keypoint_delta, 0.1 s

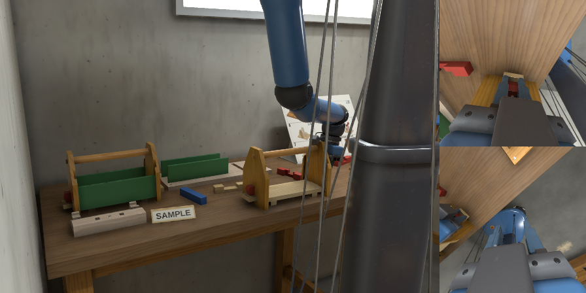R 547 300 1159, -2 99 14, 100 3 -4, 46. L 351 416 1203, -19 98 -9, 46 0 -89, 21. Base. Camera 457, 0 24 97, 100 0 0

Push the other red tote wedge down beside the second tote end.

R500500502500500500500500500 L500498500509500481491501519 B500500500
